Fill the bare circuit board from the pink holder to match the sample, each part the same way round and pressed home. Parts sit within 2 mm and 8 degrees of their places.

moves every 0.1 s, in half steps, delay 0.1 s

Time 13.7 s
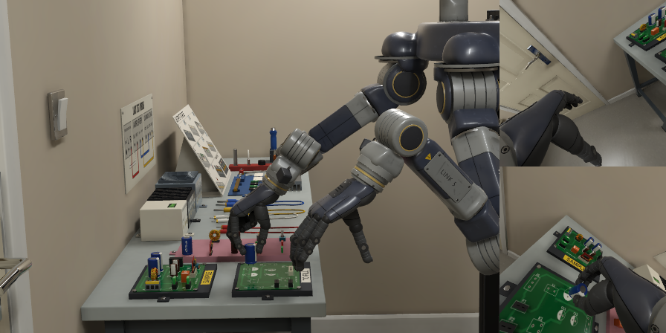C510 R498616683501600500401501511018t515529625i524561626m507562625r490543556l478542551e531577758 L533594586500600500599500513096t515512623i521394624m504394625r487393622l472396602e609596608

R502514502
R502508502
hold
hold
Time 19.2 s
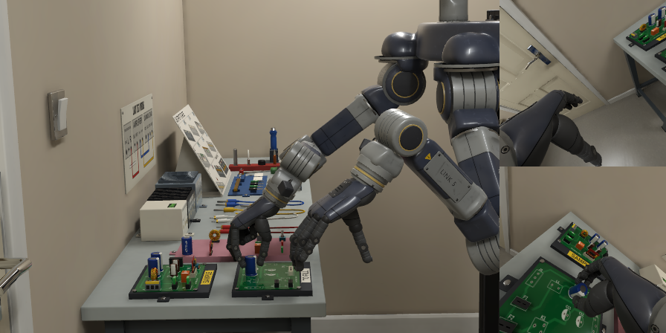C510 R498621684501600499400501509021t516527624i526563626m505563625r490543556l478542551e532579760 L533594586500600500599500513096t515512623i521394624m504394625r487393622l472396602e609596608

R500470526500508500500t499495500i498508499r500497503l501497503e494492512
R496476550500516500500t499499500i498505499m501503500r500499505l501498505e504500528
R492486576500522500500i499500500m501501500r500499503e512506544
R491496594500528500500r500500502l500500502e520512556
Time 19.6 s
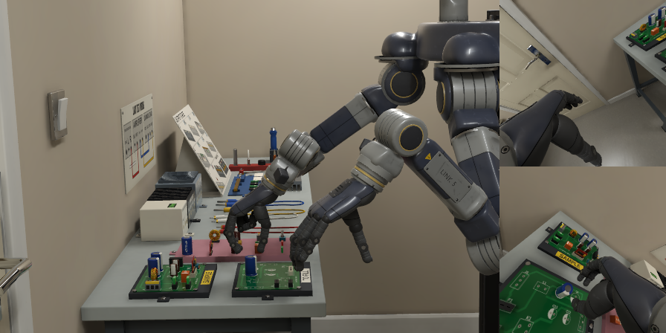C510 R497615691501600499401501517033t515523624i524571625m506569625r490541560l479539555e531577763 L533594586500600500599500513096t515512623i521394624m504394625r487393622l472396602e609596608

R489500604500532500500i500499500r500500502l500500502e526514560
R489498606502532500500r500500502e530512560
R489498606502532500500r500500502l500500502e534512556
R489500606502532500500r500500502e536510556
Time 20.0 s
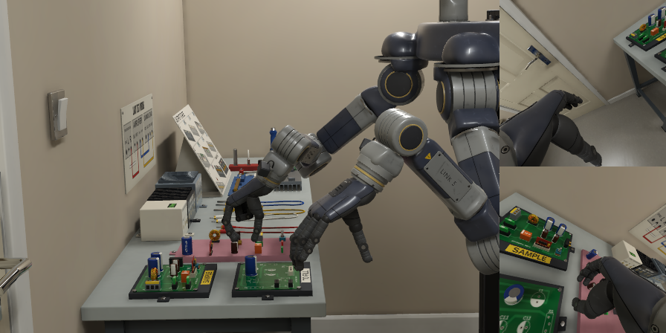C510 R495614714500600499408501540031t515523624i524570625m506570625r490541563l479539557e537580777 L533594586500600500599500513096t515512623i521394624m504394625r487393622l472396602e609596608

R489502606502532500500r500500502l500500502e536508552
R489500606502532500500r500500502e536506548
R489502600502530500500e534504544
R492504592500528500500r500499501e534504538
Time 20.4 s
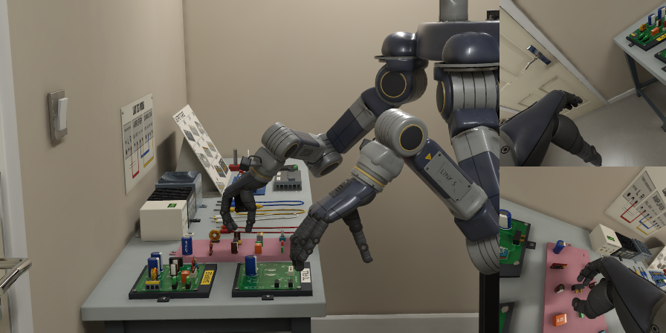C510 R492615738500600500421500561031t515523624i524570625m506570625r490541565l478539559e546582789 L533594586500600500599500513096t515512623i521394624m504394625r487393622l472396602e609596609

R494510578500524500500e530504528
R494516562502518500500
R496524536502510500500
R500530514
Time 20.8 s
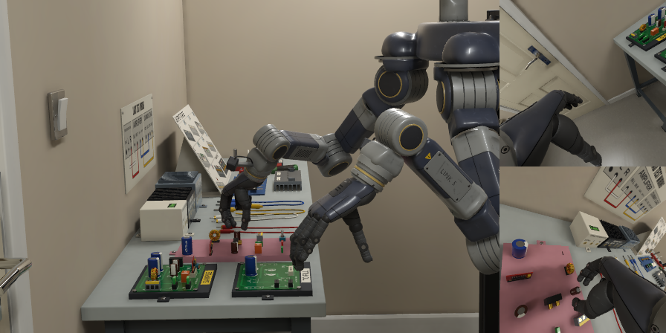C510 R490618753500600500432500573031t515523624i524570625m506570625r490540566l478539559e553583796 L533594586500600500599500513096t515512623i521394624m504394625r487393622l472396602e609596608

R502526502500502502500
R502516500
R502508500500500500500
hold
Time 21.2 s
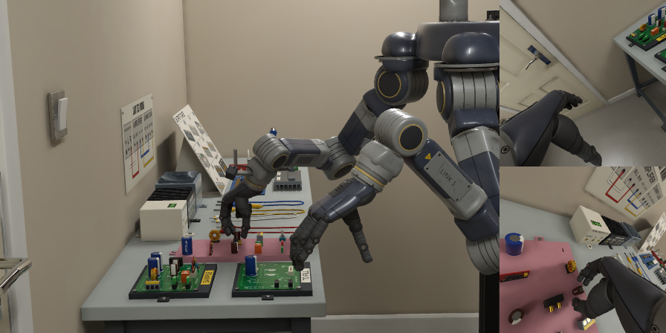C510 R490623754500600500433500574031t515523624i524570625m506570625r490540566l478539559e555586796 L533594586500600500599500513096t515512623i521394624m504394625r487393622l472396602e609596608

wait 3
Rt500505500i500496500m500495500
R500498502
Rt500505500i500495500m500495500
Rt500505500i499495500m500495500
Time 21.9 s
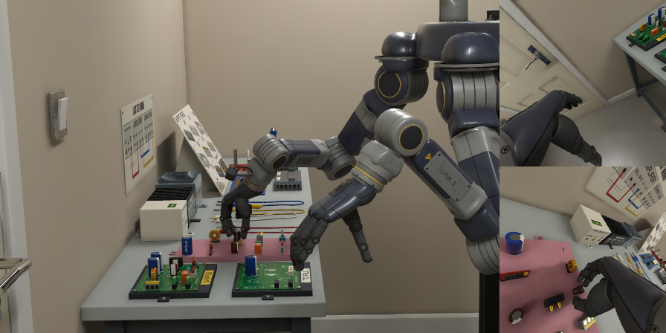C510 R490623754500600500433500574024t515527624i524567625m506566625r490540566l478539559e555586796 L533594586500600500599500513096t515512623i521394624m504394625r487393622l472396602e609596608

Rt500504500i500495500m500495500
Rt500504500i500495500m500495500
Rt500505500i500495500m500495500
Rt500505500i500495500m500495500
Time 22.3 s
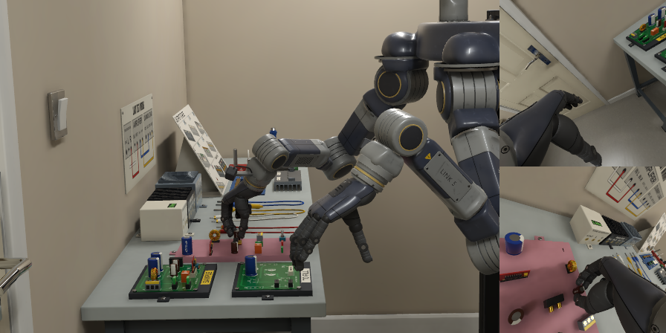C510 R490623754500600500433500574012t515532625i524560625m506559625r490540566l478539559e555586796 L533594586500600500599500513096t515512623i521394624m504394625r487393622l472396602e609596608

Rt500500499i500495500m500499500
Rt500505498i499499499m500498499
Rt501510497i499498499m500497498r500500498l501500498
Rt501513497i499497499m500496498r500500497
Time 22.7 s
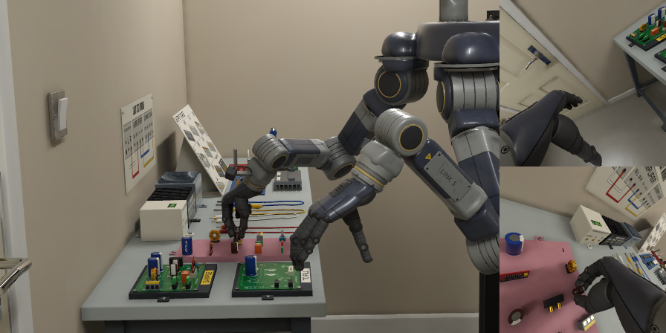C510 R490623754500600500433500574010t515532624i524557626m506558626r490540566l478539559e555586796 L533594586500600500599500513096t515512623i521394624m504394625r487393622l472396602e609596608

R502498500t501509498i499496499l501501497
R502496500i499495498r500500497
R500492500r500500497l501500498
R502488502r500500497l500500498
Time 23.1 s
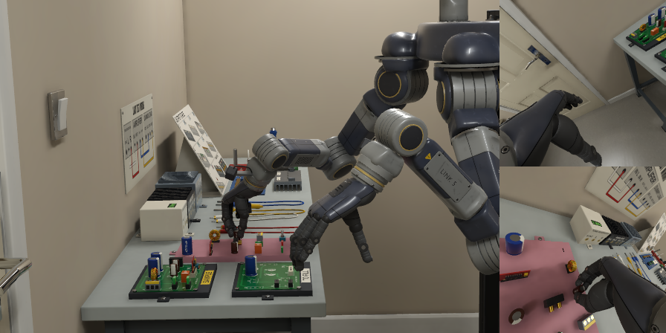C510 R490622754500600500433500574009t515534624i524558626m506558626r490540562l479540556e555585795 L533594586500600500599500513096t515512623i521394624m504394625r487393622l472396602e609596608

R502484502r500500497l500500498
R502482500t500509497l500500498
R502482500r500501497l500501498
R502486500m500495497l500501498
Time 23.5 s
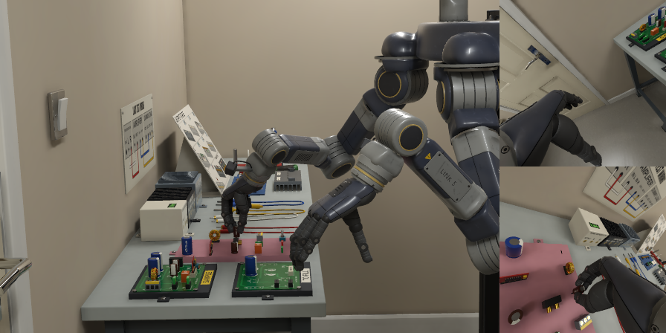C510 R490620754500600500433500574009t515535624i524558625m506558626r491540559l479540554e554585796 L533594586500600500599500513096t515512623i521394624m504394625r487393622l472396602e609596608

R500490500t501509497e492492504
Rt501510497r499501499l500501499
Ri499495498m499495498
Rr499501499l500501499
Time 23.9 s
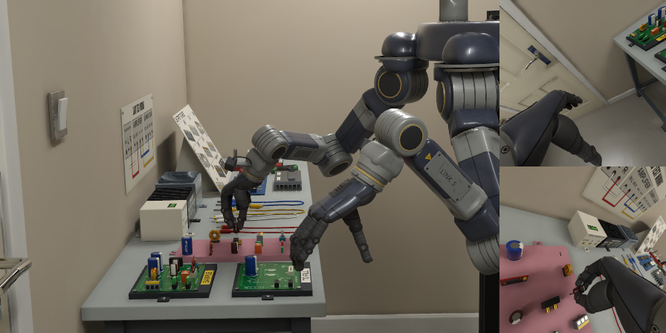C510 R489617754500600500432500574008t515534624i524558625m507558625r490541557l478541551e553583796 L533594586500600500599500513096t515512623i521394624m504394625r487393622l472396602e609596608

Rr500502499
Rt501511497
hold
Ri499494498
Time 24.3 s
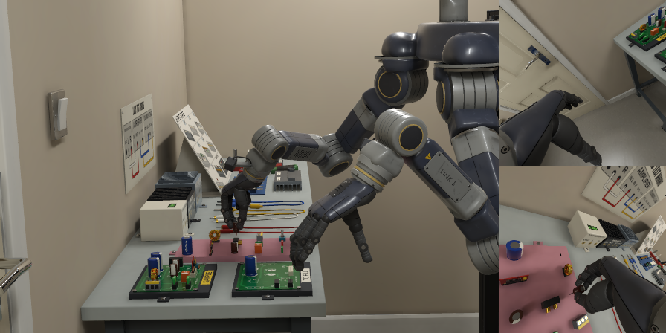C510 R490617754500600500433500574008t515535624i524558625m506558625r490543556l478542551e553583796 L533594586500600500599500513096t515512623i521394624m504394625r487393622l472396602e609596608

hold
R504494500500498500500
R504484496500492500500
R504480490500484500500
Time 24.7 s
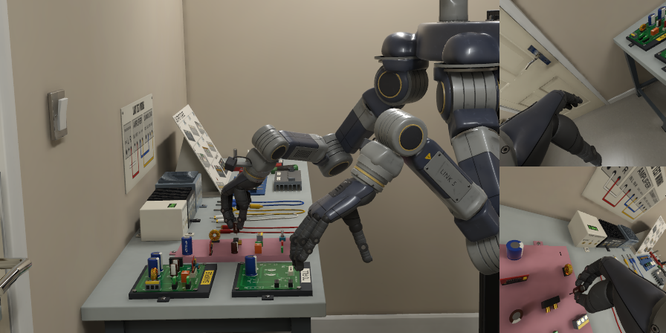C510 R490617754500600500432500573008t515535624i524558625m506558625r490543556l478542551e553583796 L533594586500600500599500513096t515512623i521394624m504394625r487393622l472396602e609596608

R506484482500478500500
R508490478500472500500
R510494474500466502500
R510496472500464502500e508488518
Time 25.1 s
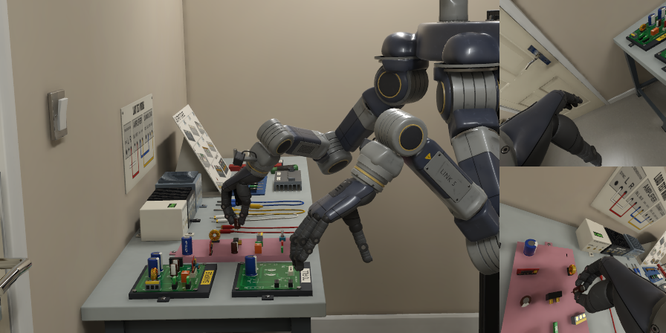C510 R491614750500600500421500561008t515535624i524558625m506558625r490543556l478542551e553582798 L533594586500600500599500513096t515512623i521394624m504394625r487393622l472396602e609596608

R510496472500462500500
R508496474500462500500
R510496472498464500500
R510496472498464500500
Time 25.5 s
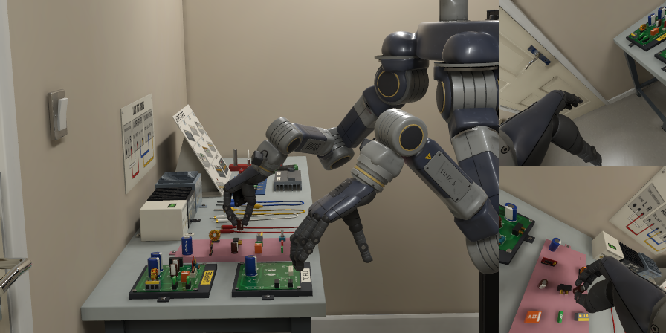C510 R492613744500600500407499536008t515535624i524558625m506558625r490543556l478542551e555580801 L533594586500600500599500513096t515512623i521394624m504394625r487393622l472396602e609596609

R510498472500462500500e504488516
R508498474500462502500e502484516
R508498472498464502500e502486514
R510498472498464500500
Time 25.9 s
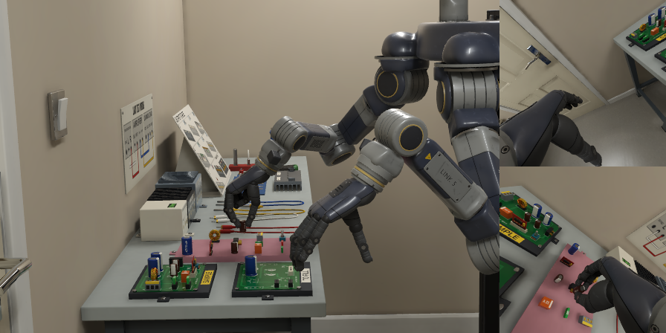C510 R494613737499600500400499508008t515535624i524558625m506558625r490543556l478542551e556577805 L533594586500600500599500513096t515512623i521394624m504394625r487393622l472396602e609596608

R510498474500462500500
R510498472500462500500
R510498472498464500500
R508500472498464500500
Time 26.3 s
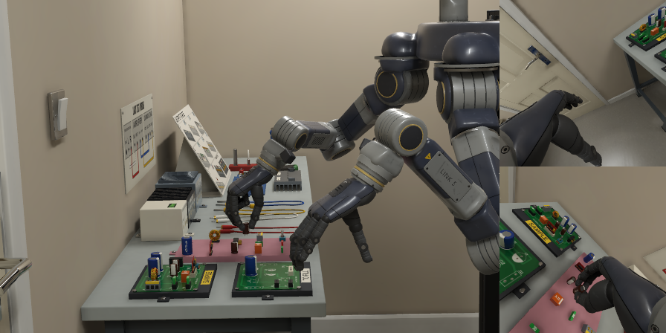C510 R496613731499600500402499479008t515535624i524558625m506558625r490543556l478542551e556574807 L533594586500600500599500513096t515512623i521394624m504394625r487393622l472396602e609596608

R508500472500464500500e490480508
R510498472500464502500e488476508
R510498472498462500500
R510500472498462500500
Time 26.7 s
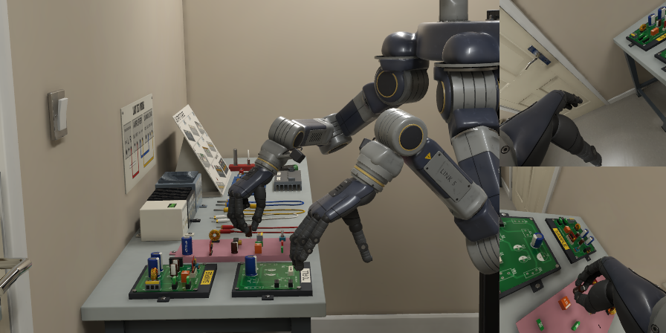C510 R498613724499600499412499452008t515535624i524558625m506558625r490543556l478542551e554570809 L533594586500600500599500513096t515512623i521394624m504394625r487393622l472396602e609596609

R508498472498464500500
R508498472500464500500
R510498472500464500500
R510500474498464500500
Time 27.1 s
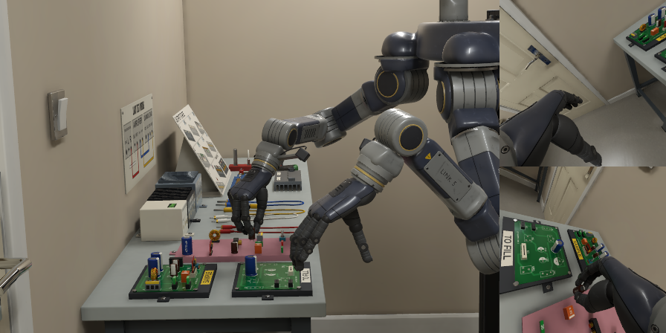C510 R499613718500600499429499429008t515535624i524558625m506558625r490543556l478542551e550566809 L533594586500600500599500513096t515512623i521394624m504394625r487393622l472396602e609596609

R510500472498462500500
R510498472500462500500e474482488
R510498472498462500500e474484486
R508500474498464500500
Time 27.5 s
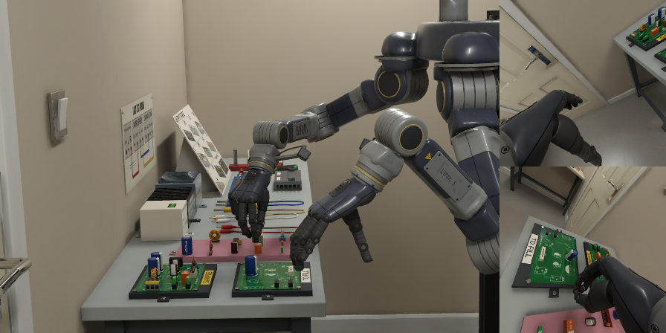C510 R501613711500600498453499412008t515535624i524558625m506558625r490543556l478542551e545562806 L533594586500600500599500513096t515512623i521394624m504394625r487393622l472396602e609596609

R508500472500464502500
R510498472500462502500
R510498472498462500500
R510500472498464500500
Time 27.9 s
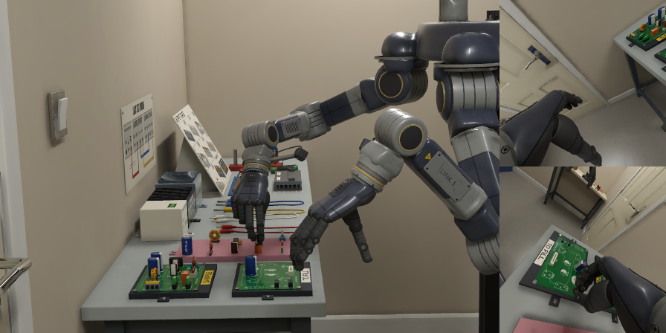C510 R503613705500600498480498402008t515535624i524558625m506558625r490543556l478542551e540561801 L533594586500600500599500513096t515512623i521394624m504394625r487393622l472396602e609596608

R510500472500464500500
R510502472500462500500
R508502472500462500500e472496460
R510500474500464500500
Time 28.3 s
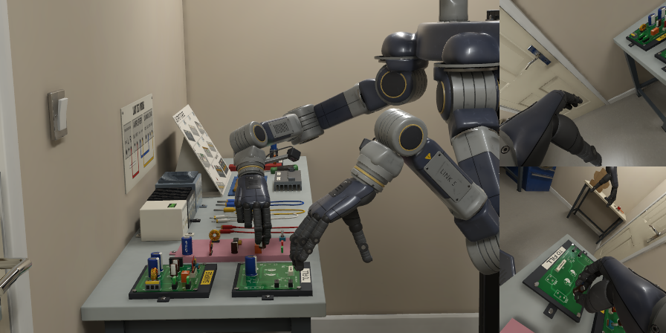C510 R505613697502600498512497401008t515535624i524558625m506558625r490543556l478542551e533562791 L533594586500600500599500513096t515512623i521394624m504394625r487393622l472396602e609596609

R508500474500464500500
R510502472500462500500i498493498
R510504472498462500500
R508504474498464500500
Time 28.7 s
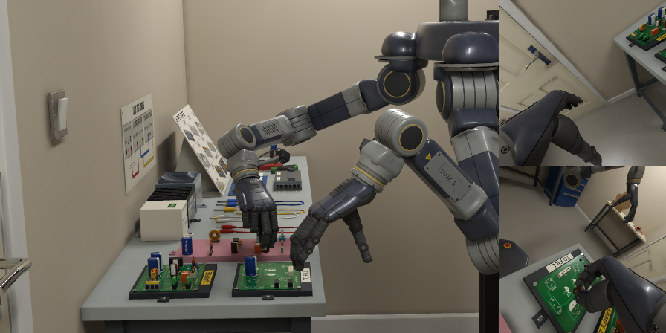C510 R507613691502600498540497408008t515535624i524558625m506558625r490543556l478542551e528562781 L533594586500600500599500513096t515512623i521394624m504394625r487393622l472396602e609596609

R508504474500466500500
R508506478500470500500e480490452
R508510482500474500500
R506514486500480500500
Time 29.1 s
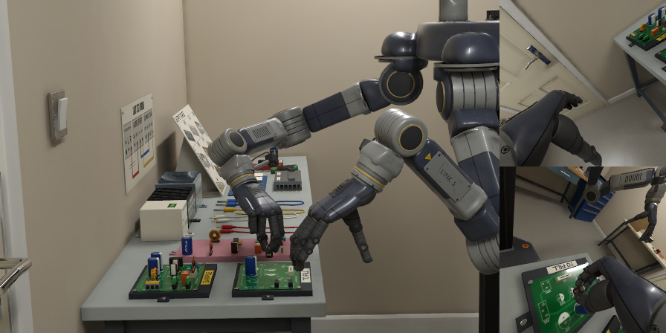C510 R508615686503600498560497420008t515535624i524558625m506557625r490543556l478542551e525561773 L533594586500600500599500513096t515512623i521394624m504394625r487393622l472396602e609596608

R504520490500486500500
R504522496500492500500
R502518502
R502512502
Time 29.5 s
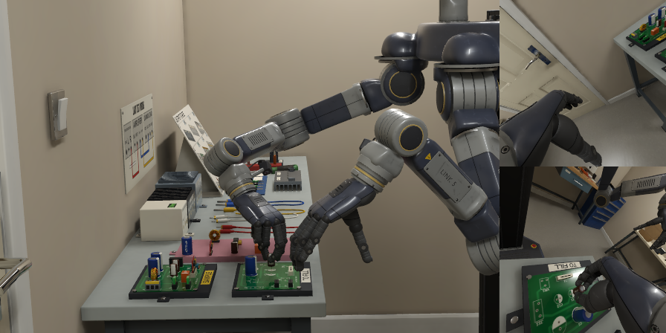C510 R509619683503600499569497427008t515535624i524558625m506557625r490543556l478542551e524562767 L533594586500600500599500513096t515512623i521394624m504394625r487393622l472396602e609596608

hold
R502500502500500502500
hold
hold
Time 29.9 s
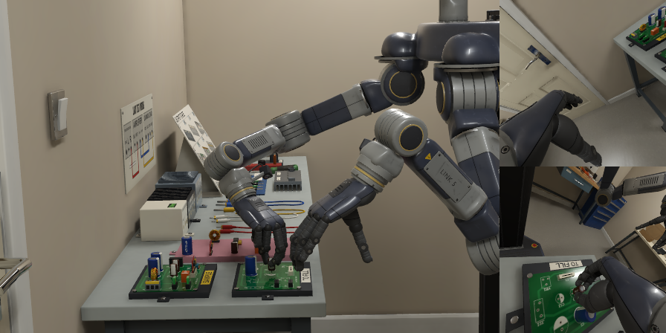C510 R509621683503600499569497428008t515535624i524558625m506557625r490543556l478542551e524563766 L533594586500600500599500513096t515512623i521394624m504394625r487393622l472396602e609596608

hold
R500500502500502500500
hold
R500500502500502500500
R500500502
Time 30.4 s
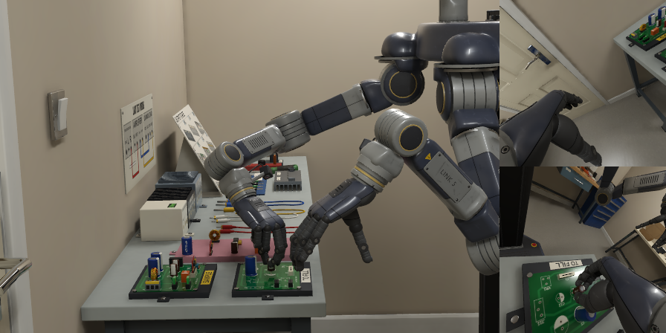C510 R509621683503600499568497427008t515535624i524558625m506557625r490543556l478542551e524563766 L533594586500600500599500513096t515512623i521394624m504394625r487393622l472396602e609596608

R500504504
R502506502
R502506502
R502506502
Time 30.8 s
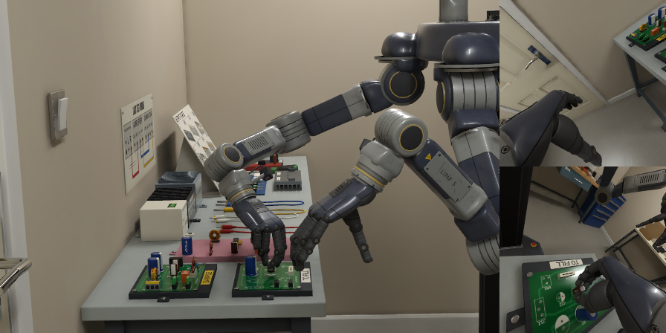C510 R509622683503600499568497427008t515535624i524558625m506557625r490543556l478542551e524564766 L533594586500600500599500513096t515512623i521394624m504394625r487393622l472396602e609596608

hold
hold
hold
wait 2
R502506502t502517494i498489496m500493498r500500501l500500501
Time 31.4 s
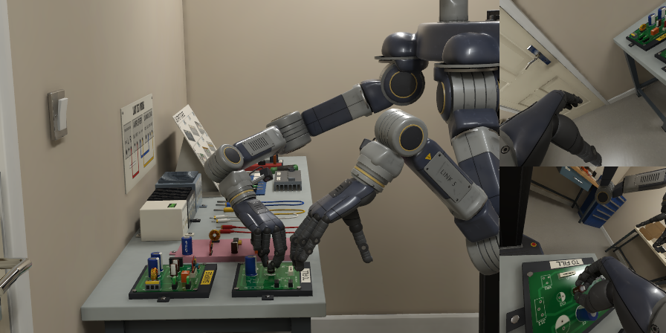C510 R509622683503600499568497427008t515535624i524558625m506557625r490543556l478542551e524564766 L533594586500600500599500513096t515512623i521394624m504394625r487393622l472396602e609596608

R502510502t502522491i497487494m500491496
R502516504t502523491i497487494m500491496
R502520504r500500499
R502520504l500500499
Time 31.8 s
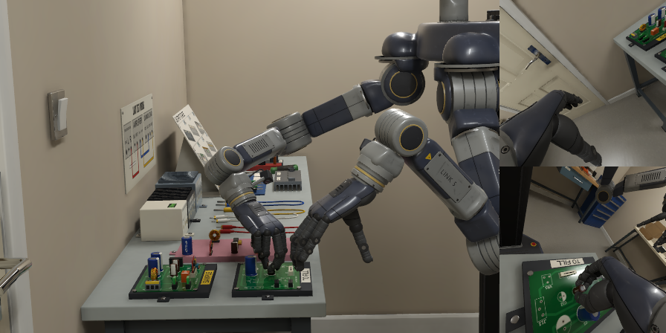C510 R509624683503600499568497427007t515536624i524558625m506557625r490543557l478542552e524565766 L533594586500600500599500513096t515512623i521394624m504394625r487393622l472396602e609596608

R502524504502500500500
R502526504t503523491i498489496m499490495
hold
R502512506e498498498
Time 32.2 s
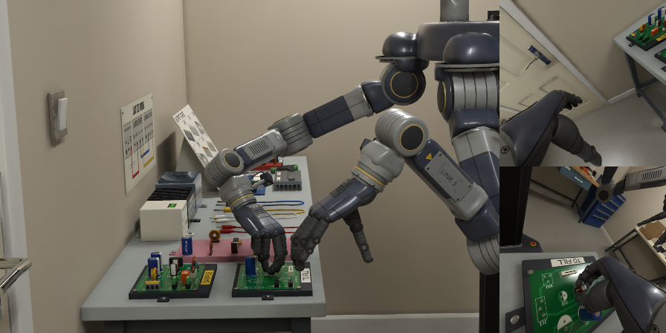C510 R508625683503600499568497426006t514536624i524558625m505555624r490543556l478542551e525565766 L533594586500600500599500513096t515512623i521394624m504394625r487393622l472396602e609596608

R504502504
R504498504
R504494504
R504494504i497487495l501500500
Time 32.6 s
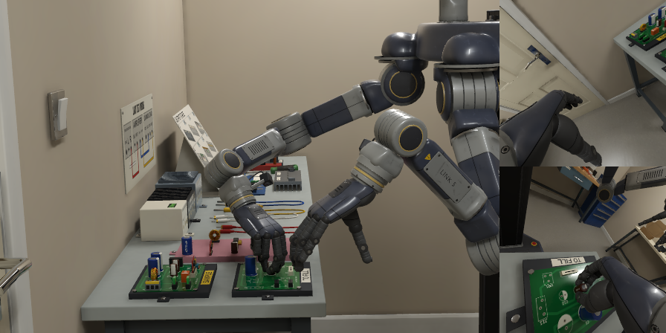C510 R508625683503600500568498426005t514537624i524559625m505555624r490543556l478542551e524564766 L533594586500600500599500513096t515512623i521394624m504394625r487393622l472396602e609596608

R504494502
hold
hold
hold
